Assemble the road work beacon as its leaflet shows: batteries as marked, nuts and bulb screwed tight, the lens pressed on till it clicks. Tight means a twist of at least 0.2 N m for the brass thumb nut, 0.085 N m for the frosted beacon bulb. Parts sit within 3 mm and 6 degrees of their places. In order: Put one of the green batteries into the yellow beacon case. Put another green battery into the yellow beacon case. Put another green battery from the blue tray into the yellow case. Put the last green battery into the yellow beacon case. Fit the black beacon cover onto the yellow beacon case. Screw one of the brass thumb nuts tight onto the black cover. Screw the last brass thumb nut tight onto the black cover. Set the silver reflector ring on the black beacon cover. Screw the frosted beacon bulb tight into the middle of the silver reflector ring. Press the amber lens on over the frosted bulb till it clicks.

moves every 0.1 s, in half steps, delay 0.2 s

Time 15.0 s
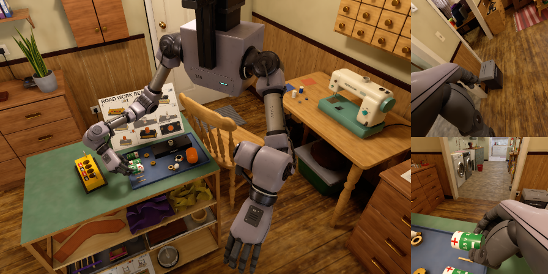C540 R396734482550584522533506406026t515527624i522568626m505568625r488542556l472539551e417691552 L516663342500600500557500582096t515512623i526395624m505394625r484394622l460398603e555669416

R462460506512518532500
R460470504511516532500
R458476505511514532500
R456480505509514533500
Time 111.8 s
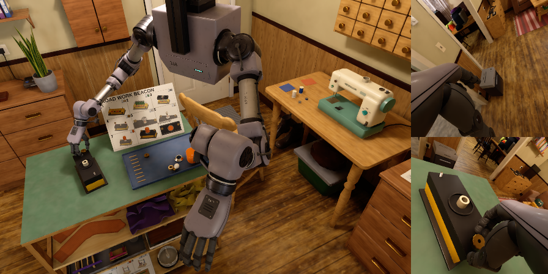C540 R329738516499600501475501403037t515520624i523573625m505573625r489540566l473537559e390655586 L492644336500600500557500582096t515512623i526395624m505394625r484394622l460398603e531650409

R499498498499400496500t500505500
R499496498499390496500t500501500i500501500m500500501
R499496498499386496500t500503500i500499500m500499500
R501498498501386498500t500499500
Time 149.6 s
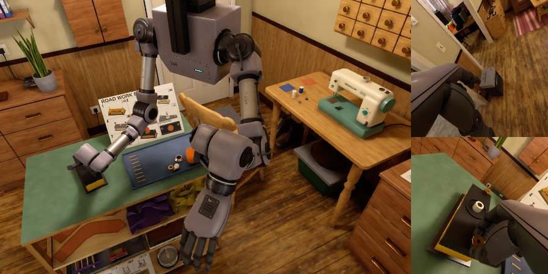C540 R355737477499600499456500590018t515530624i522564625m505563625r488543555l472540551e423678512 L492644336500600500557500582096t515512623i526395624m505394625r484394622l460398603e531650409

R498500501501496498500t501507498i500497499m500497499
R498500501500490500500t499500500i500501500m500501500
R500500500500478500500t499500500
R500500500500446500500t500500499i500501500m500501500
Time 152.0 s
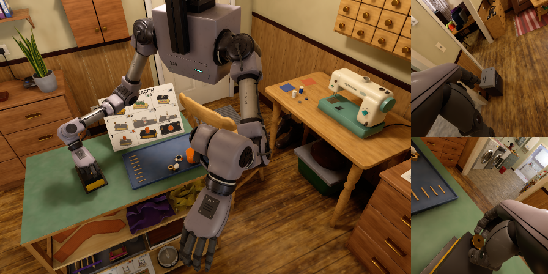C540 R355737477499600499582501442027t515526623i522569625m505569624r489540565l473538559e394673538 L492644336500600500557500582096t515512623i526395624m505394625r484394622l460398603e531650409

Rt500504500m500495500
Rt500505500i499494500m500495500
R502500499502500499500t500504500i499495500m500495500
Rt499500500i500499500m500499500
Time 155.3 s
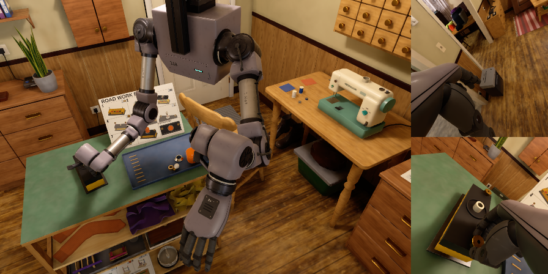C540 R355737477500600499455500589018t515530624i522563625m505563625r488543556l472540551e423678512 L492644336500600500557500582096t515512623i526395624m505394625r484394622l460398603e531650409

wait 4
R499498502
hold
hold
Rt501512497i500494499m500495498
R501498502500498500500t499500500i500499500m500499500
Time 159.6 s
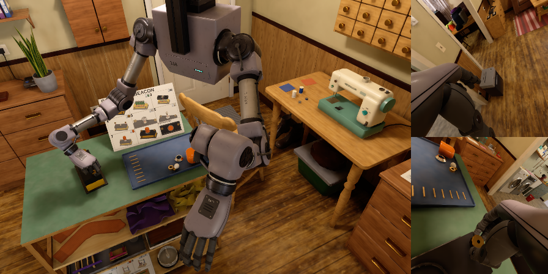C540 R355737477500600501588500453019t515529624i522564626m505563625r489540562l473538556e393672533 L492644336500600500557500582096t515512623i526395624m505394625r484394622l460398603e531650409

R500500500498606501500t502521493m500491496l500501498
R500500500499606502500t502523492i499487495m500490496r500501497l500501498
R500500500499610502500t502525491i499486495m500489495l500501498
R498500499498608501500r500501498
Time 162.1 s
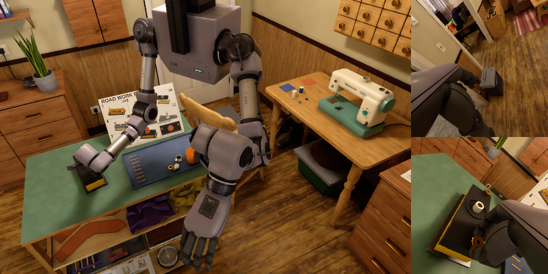C540 R355737477500600500455500589020t515528624i522563625m505563625r488543555l472540551e423678512 L492644336500600500557500582096t515512623i526395624m505394625r484394622l460398603e531650409

R500500500500478500500t500500499i500501500m500501500
R500500500500446500500t500500499i500501500m500501500
R501500502500414500500t500498500i500503500m500503500
R502502501500396500500t500494500i501507500m500507500r500499503l500499502
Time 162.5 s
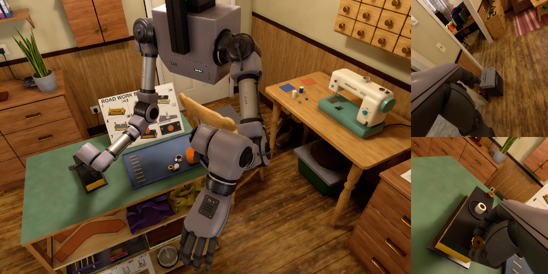C540 R355737477500600500439500579023t515527624i522565626m505565625r488542556l472540551e426679516 L492644336500600500557500582096t515512623i526395624m505394625r484394622l460398603e531650409

R502502501500392500500t500492500i501507500m500508500r500499505l501498505
R500500500498392501500t500495500r500498506l501497506
R500498500498392501500t500499500r500499505l500498505
R500498500498392501500i500501500r500499504l500500504
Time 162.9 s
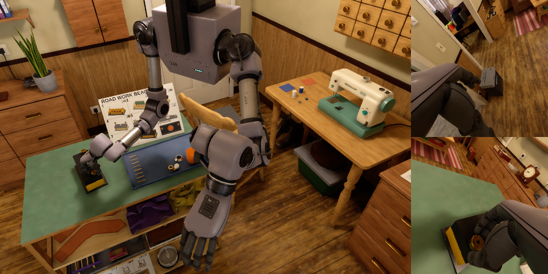C540 R355737477501600501401501516038t515520624i523572626m505573625r489541561l473538555e435684532 L492644336500600500557500582096t515512623i526395624m505394625r484394622l460398603e531650409

R500498500498394501500r500500503
R500500500498394501500
R498500501498392499500r500500501l500500501
R498498501498392499500
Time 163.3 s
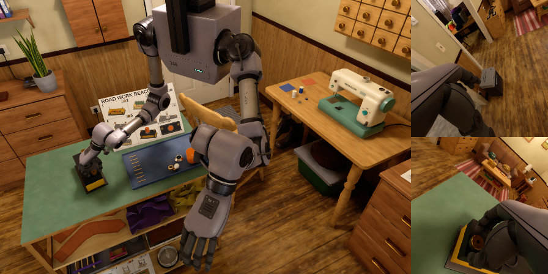C540 R356737477500600502418501442038t515520624i523573626m505573625r489540565l473538559e431683549 L492644336500600500557500582096t515512623i526395624m505394625r484394622l460398603e531650409

R500496500498392499500
R500498500498392499500
R499498498497392497500t500501501i500498500m500499501
R498498499497394497500t501502500m500499500
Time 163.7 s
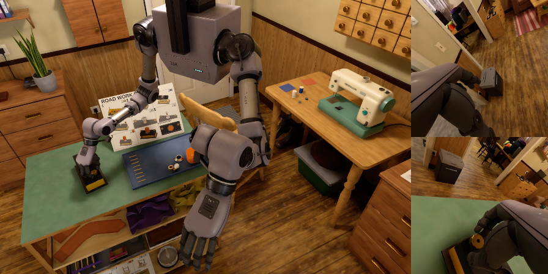C540 R356737477499600502482501402038t515520624i523573626m505573625r489540566l473538560e413679559 L492644336500600500557500582096t515512623i526395624m505394625r484394622l460398603e531650409

R498496499499392496500t501511498i499493499m500495499r500500499l500500499
R500496500499390496500t500502500i500499500m500499500r500500501l500499500
R499496498499392496500m500499500l500499500
R499498498499392498500r500500501l500500501
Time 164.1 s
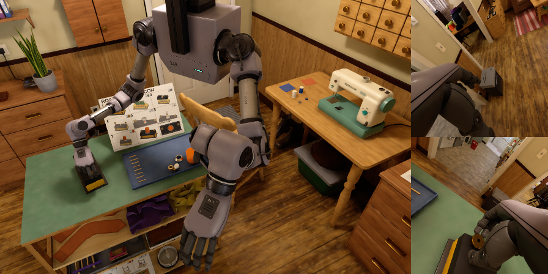C540 R355737477499600500555501416027t515527623i522568625m505570625r489540565l473538559e398674549 L492644336500600500557500582096t515512623i526395624m505394625r484394622l460398603e531650409

R499498498501398498500t500501500i500498500m500499500
R501498498501434498500t500505500i499494500m500495500
Rt500506500
Rt500505500i499494500m500496500
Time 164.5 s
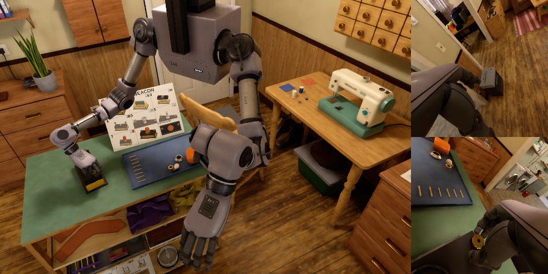C540 R355737477500600499594500467028t515526624i522568626m505569625r489540567l473537560e393671529 L492644336500600500557500582096t515512623i526395624m505394625r484394622l460398603e531650409

Rt500502500i500499500m500496501
Rt500499499m500495500
Rt501506498i500495498m500498499r500500499l500500499
Rt501516496i499490497m500495497r500500497l500500498
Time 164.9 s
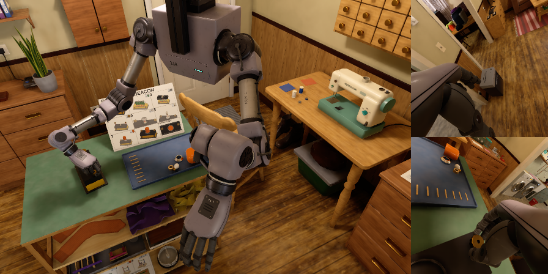C540 R355737477500600500595500468022t515527624i522565626m505564626r489540566l473537560e393670528 L492644336500600500557500582096t515512623i526395624m505394625r484394622l460398603e531650409

R500498500500506500500t502522493i499488496m500493496l500500497
R500498500500516500500t502521494i499488497m500492497r500500497
R500500500500550500500t502520494r500500497l500500497
R499500498500586500500r500500497
R500500500500606500500r500500497l500500498
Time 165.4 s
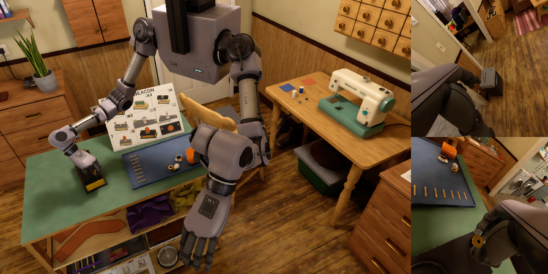C540 R355737477500600500592500460019t514530624i522564625m505564625r489540563l473538557e393672533 L492644336500600500557500582096t515512623i526395624m505394625r484394622l460398603e531650409

R499500498498610501500t503521493i499487496m500492497r500500497l500500498
R499500498498608501500t503523492i499486495m500491496l500501498
R499500498499608502500t504524491i499485495m500490496r500501497l500501498
R499500498499608502500i499486495l500501498
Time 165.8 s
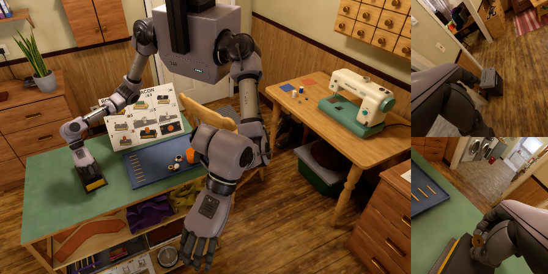C540 R356737477500600501541501409018t514530624i522564626m505564625r489540559l473538554e401675554 L492644336500600500557500582096t515512623i526395624m505394625r484394622l460398603e531650409

R498500499499606502500m500491496l500501498
R498500499499606502500r500501499
R498500499501606502500
R498500499501608502500
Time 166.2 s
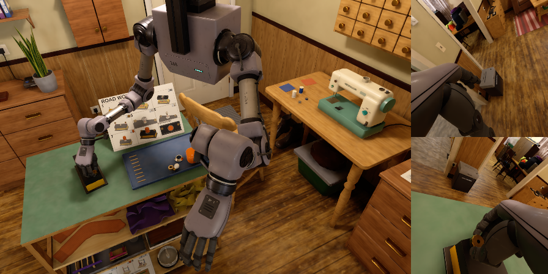C540 R356737477501600500465501406018t515530624i522564625m505563624r488541557l473539552e419681558 L492644336500600500557500582096t515512623i526395624m505394625r484394622l460398603e531650409

R498500499502610501500
R498500499503608503500
R498500501503610503500
R498500501502608501500
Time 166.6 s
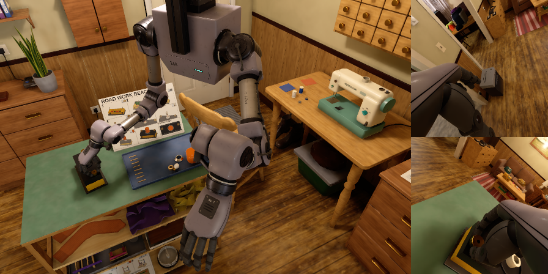C540 R356737477501600499410501457018t515530624i522563625m505563624r488542556l472539551e434684545 L492644336500600500557500582096t515512623i526395624m505394625r484394622l460398603e531650409

R496500501504608499500
R496500501504610499500
R498498501504608501500
R499498502504608499500
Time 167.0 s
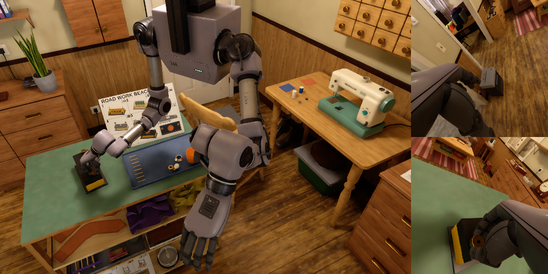C540 R356737477501600499405501532018t514530624i522563625m505563624r488542556l472539551e434683527 L492644336500600500557500582096t515512623i526395624m505394625r484394622l460398603e531650409

R499498502504602499500t504526491r500501500l500501499
R499498502504566499500
R499498502504526499500
hold
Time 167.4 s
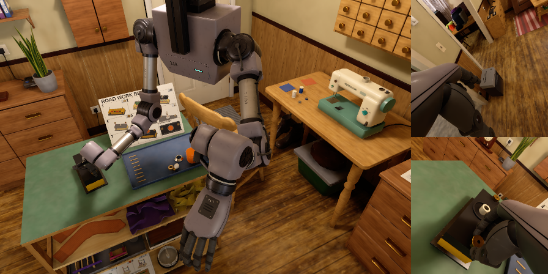C540 R355737477499600499451501587018t513530624i522563625m505564624r488543556l472540551e424678513 L492644336500600500557500582096t515512623i526395624m505394625r484394622l460398603e531650409

Rt505525491i499487496
Rt504519494i499490497m500493497
Rt501506498i500497499m500498499
R501498502501498498500t500499500i500501500m500501500
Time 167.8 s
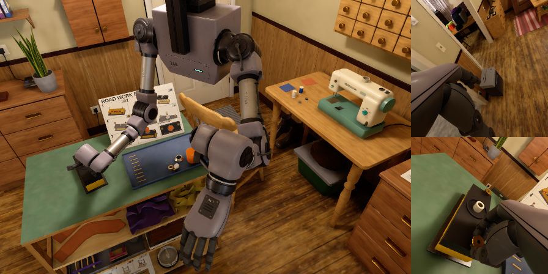C540 R355737477499600500455500589018t513530624i522563625m505564624r488543556l472540550e423678512 L492644336500600500557500582096t515512623i526395624m505394625r484394622l460398603e531650409

R501498502500490500500
R501500502500478500500i500501500m500501500
R501502502500446500500t500501500i500501500m500501500
R500500500500414500500t500498500i500503500m500503500
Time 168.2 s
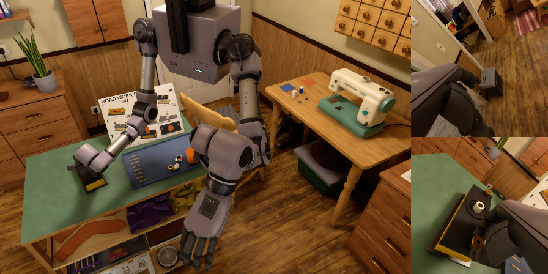C540 R355737477499600500451500587023t513527625i522564625m505565625r488543556l472540550e425679514 L492644336500600500557500582096t515512623i526395624m505394625r484394622l460398603e531650409

R502502501500396500500t500494499i501506500m500507500r500499503l500499503
R502500501500392500500t501492499i501507500m500508500r500499505l500499504
R500500500500392500500t501495500m500505501r500499505l500499505
R502500501498390501500i500503500r500499505l500499505
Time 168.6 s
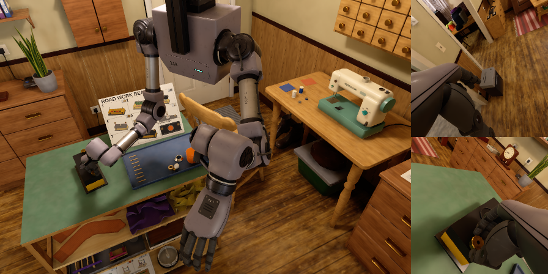C540 R355737477500600500410500544031t514523624i522569625m505570625r488542558l472539552e434683528 L492644336500600500557500582096t515512623i526395624m505394625r484394622l460398603e531650409

R501500502498392501500t501501500r500499505l500499504
R501498502498392501500r500499504l500499503
R500498500498390501500l500499502
R500500500498392501500
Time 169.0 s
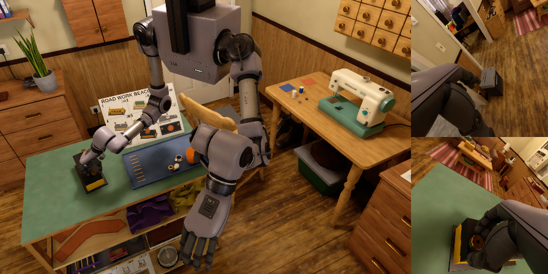C540 R355737477500600501405501468038t515520624i523573625m505573625r489541564l473538558e434684546 L492644336500600500557500582096t515512623i526395624m505394625r484394622l460398603e531650409

R498500501498392499500
R498498501498390499500
R500496500498392499500
R500498500499392498500i500498500m500498500
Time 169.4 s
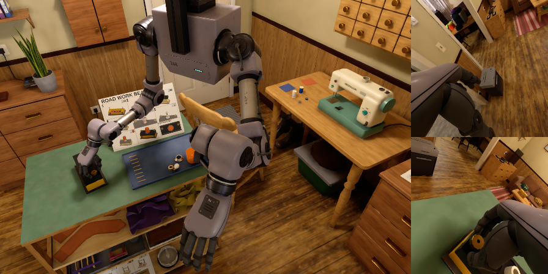C540 R355738477499600501454501411037t515521624i523573625m505573626r489540566l473537559e418680558 L492644336500600500557500582096t515512623i526395624m505394625r484394622l460398603e531650409

R500498500499392496500t500501500
R498498499499392496500t501510498i500494499m500494498r500500499l500500499
R499498498499392496500t500502501i500499500m500499500r500499500l500500501
R499498498499392496500t500505499i500497499m500497499l500501500
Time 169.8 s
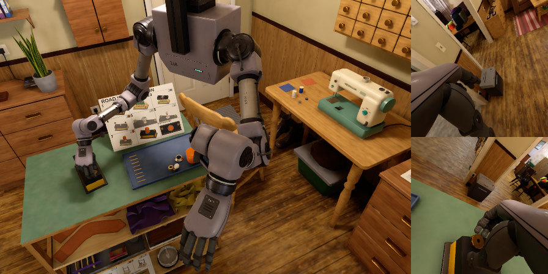C540 R355737477499600501528501404035t515521624i523571625m505572625r489540566l473537559e401675553 L492644336500600500557500582096t515512623i526395624m505394625r484394622l460398603e531650409

R499498498499392498500t499497501i500502500m500502501r500500501l500500501
R500498500501398498500t500499500i500499500m500499500
R501496498501436498500t500502501i500497501m500496501
hold
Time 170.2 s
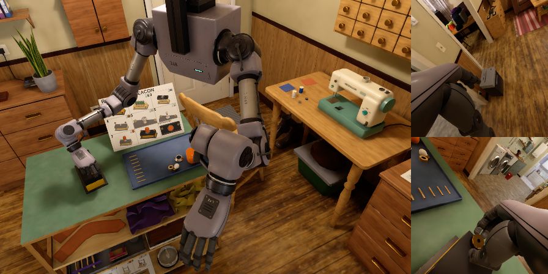C540 R355738477499600499587501450029t515525624i522569625m505570625r489540566l473538560e393671532 L492644336500600500557500582096t515512623i526395624m505394625r484394622l460398603e531650409

Rt500504500i500496500m500495500
Rt500505500i500497500m500495500
Rt500501500i500498500m500499500
R500500500t501511497i500494498m500495497r500500498l500500498
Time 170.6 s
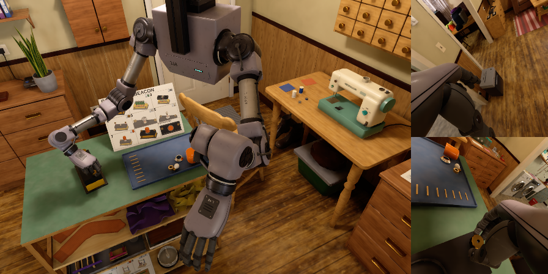C540 R355737477500600500595500468023t515528624i522566626m505565626r489540566l473537560e393671528 L492644336500600500557500582096t515512623i526395624m505394625r484394622l460398603e531650409

Rt502521493i499489496m500490495r500500497l500500497
Rt502528489i499485495m500486494r500500497
Rr500500497l500500497
Rr500500497
R502500499t504526490r500500497l500500498
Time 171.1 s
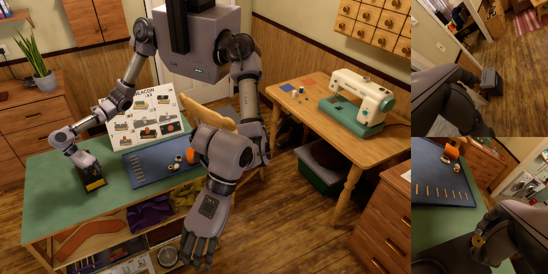C540 R355737477500600500595500468019t514530624i522565625m505564625r489540563l473537557e393670528 L492644336500600500557500582096t515512623i526395624m505394625r484394622l460398603e531650409

Rt504523492i499487496m500488495r500500497l500500498
Rt503518494i499490497m500491496r500501497l500501498
Rr500501497l500501498
R500500500500502500500m500491497l500501498
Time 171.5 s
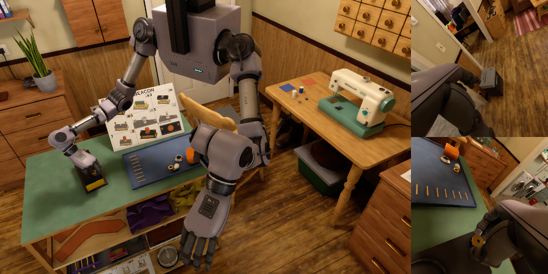C540 R355737477500600500595500468019t515530624i522565625m505564625r488541559l473538554e393671528 L492644336500600500557500582096t515512623i526395624m505394625r484394622l460398603e531650409

R500500500500508500500t503519494r500501498l500501498
R500500500500532500500
R500502500500570500500
R501502502500598500500r500501500l500501499
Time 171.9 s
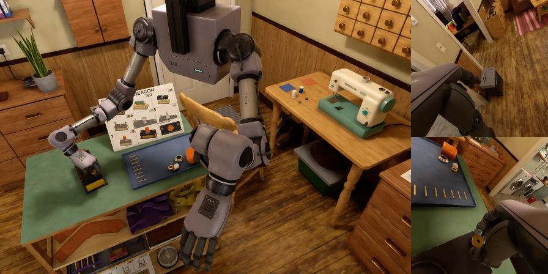C540 R355737477500600500591500460019t515529624i522565625m505563625r488542556l472539552e393671531 L492644336500600500557500582096t515512623i526395624m505394625r484394622l460398603e531650409

R500500500500606500500t503522493i499488497m500490496
R500502500498608501500t503524491i499487496m500488495r500501500
R500502500498608501500t503527489i499486495m500487494
R502502499498608501500m500488495
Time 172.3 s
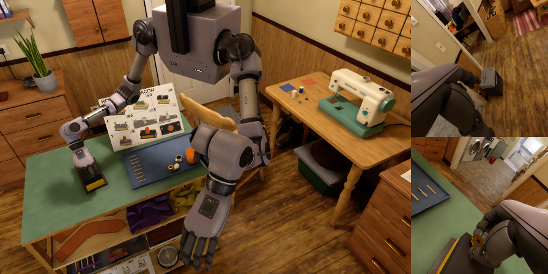C540 R355737477500600501541501409019t515530624i522565625m505563625r488543556l472540551e400675552 L492644336500600500557500582096t515512623i526395624m505394625r484394622l460398603e531650409

R502502499499608502500t503527490
R502500499499610502500t504527490
R499500498501608502500
R499502498501608502500
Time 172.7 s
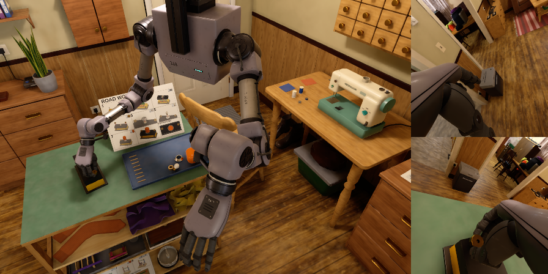C540 R356737477501600500466500406018t514530624i522564625m505563625r488543556l472540551e417680559 L492644336500600500557500582096t515512623i526395624m505394625r484394622l460398603e531650409

R499502498501610502500
R499500498501610502500
R499500498502608501500
R499500498503610503500
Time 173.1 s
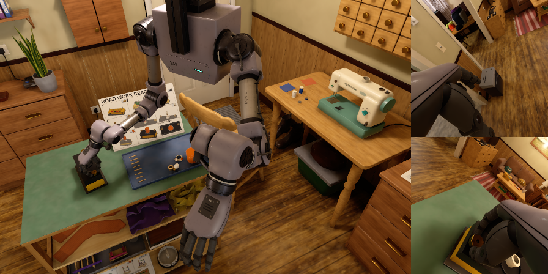C540 R356737477501600499410501457018t515530624i522564625m505562625r488543556l472540551e433684547 L492644336500600500557500582096t515512623i526395624m505394625r484394622l460398603e531650409

R498500499503608503500
R498500499502608501500
R498500499502610499500
R498500499502608499500
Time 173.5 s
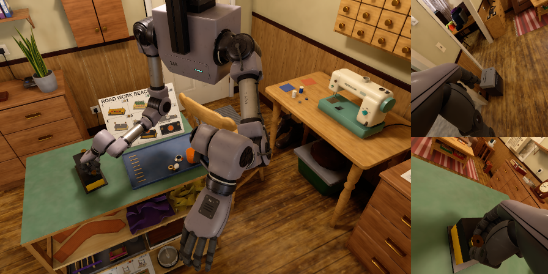C540 R356738477500600499405501533018t515530624i522564625m505562625r488543556l472540551e435683529 L492644336500600500557500582096t515512623i526395624m505394625r484394622l460398603e531650409

R498500499504610499500
R498500499504584499500
R498498501504544499500
R498500501502514499500
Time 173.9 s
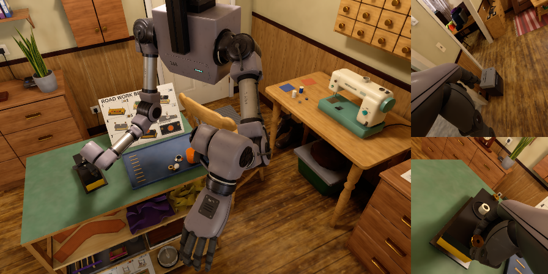C540 R355738477500600499450501587018t514530624i522564625m505563625r488543556l472540551e424678514 L492644336500600500557500582096t515512623i526395624m505394625r484394622l460398603e531650409

Rt506526490i499487496m500489495
hold
Rt503514496i499493498m500494498
R498500501500498500500t499500500i500499500m500500501
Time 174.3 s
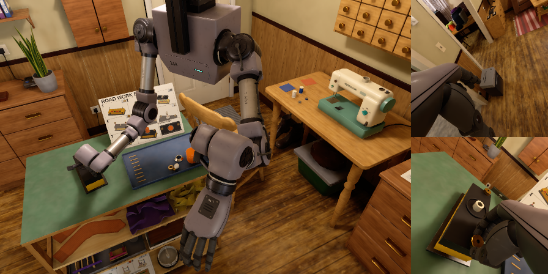C540 R356738477500600500456500590019t515530624i522564625m505563625r488543556l472540551e423678512 L492644336500600500557500582096t515512623i526395624m505394625r484394622l460398603e531650409

R498500501500494500500t499500500i500501500m500501500
R498500501500486500500t499500500
R500500500500464500500t500500499m500501499
R500502500500432500500i500501500m500501500
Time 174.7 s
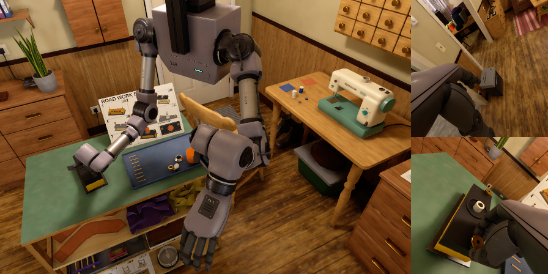C540 R355737477500600500451500587023t514527624i522565625m505564625r488543556l472540551e424678513 L492644336500600500557500582096t515512623i526395624m505394625r484394622l460398603e531650409

R500502500500410500500t500496500i500505500m500505500
R501500502501402502500t500492500i501508500m500510500r500498504l500499504
R501498502499400502500m500507500r500499505
R502500501498398501500t501497500i500503500r500499505l500499504
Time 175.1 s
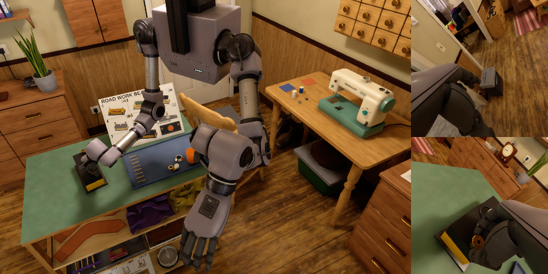C540 R355738477501600500412500547031t514523624i523570625m505570625r488543557l472540551e432682525 L492644336500600500557500582096t515512623i526395624m505394625r484394622l460398603e531650409

R500500500498400501500t501502500i500498500m500498500r500499505l500499505
R498500501498398501500r500499505
R500500500498400501500r500499504l500499503
R500498500498400501500
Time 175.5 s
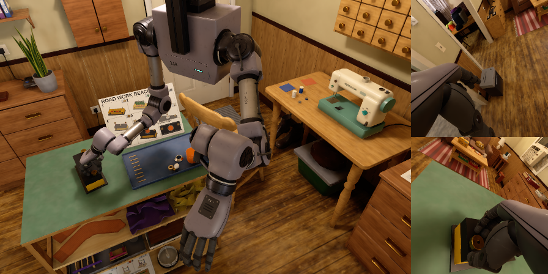C540 R355738477501600501403501477034t515522624i523571625m505572625r489541564l473538558e435684542 L492644336500600500557500582096t515512623i526395624m505394625r484394622l460398603e531650409

R500498500498398501500t500502500i500498500m500497500l500500501
R498498501498398501500t500505500i499495500m500495500l500500501
R498498501498422499500t500508500i499495500
R500498500498460499500t500505500m500495500
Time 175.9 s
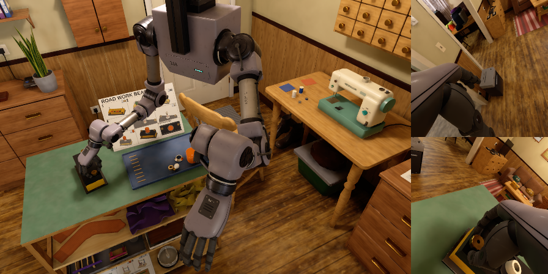C540 R355738477499600501442500419029t515524624i522568625m505568625r489540566l473538559e424682555 L492644336500600500557500582096t515512623i526395624m505394625r484394622l460398603e531650409

Rt500500501i500496500m500495500
R502500499499502498500i500500501m500500499
R498500501499506498500t501511497i500496499m500497498r500500499l500500499
R500500500500508500500t502522493i499491497m500492496r500500497l500500497
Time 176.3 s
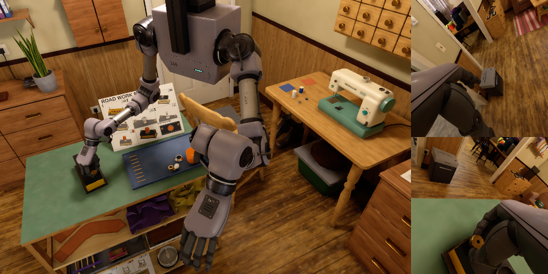C540 R355737477500600500456500410023t515526625i522565626m505564625r489540566l473538560e420681558 L492644336500600500557500582096t515512623i526395624m505394625r484394622l460398603e531650409

R500500500500530500500t503527489i499487495m500489495
R499500498500564500500t503525491m500489496r500500497l500500497
R499500498500590500500t503526490i499485495m500488495r500500497l500500498
R499500498500600500500t503525491m500488496l500500498
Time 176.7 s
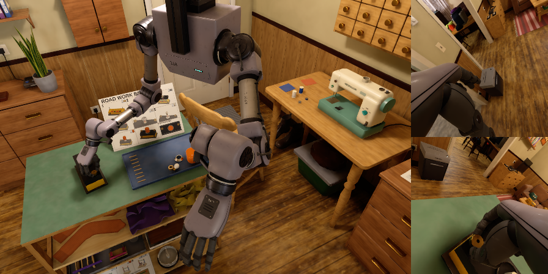C540 R356738477500600500437500423018t515530624i522565625m505563624r489540563l473538557e425682555 L492644336500600500557500582096t515512623i526395624m505394625r484394622l460398603e531650409

R498500499501602502500r500500497l500500498
R498500499502602501500l500501498
R499500498502602501500t503527490i499487496r500501497l500501498
R498500499502602499500
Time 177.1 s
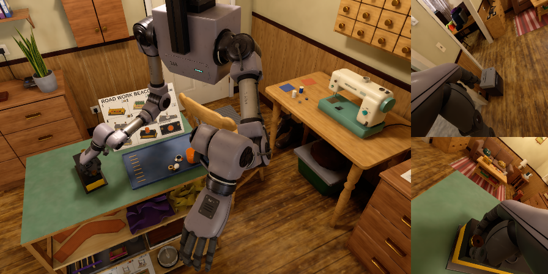C540 R356738477501600499401500483018t515530624i522564625m505562624r489540559l473538554e435684541 L492644336500600500557500582096t515512623i526395624m505394625r484394622l460398603e531650409

R498500499502602499500t504527490r500501498l500501498
R498500501502602501500
R498500501502604501500
R498500501502604499500t504526490r500501499l500501499
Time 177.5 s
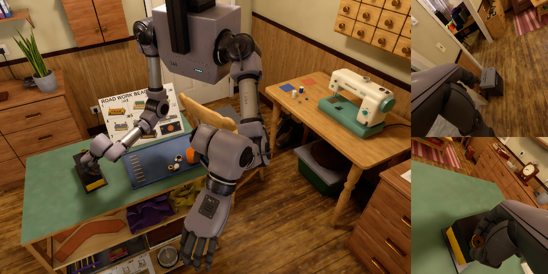C540 R355738477500600499415501553018t514530624i522564625m505562624r488542557l472539552e432682524 L492644336500600500557500582096t515512623i526395624m505394625r484394622l460398603e531650409

R498498501502580499500
R498498501502540499500
hold
Rt504525491
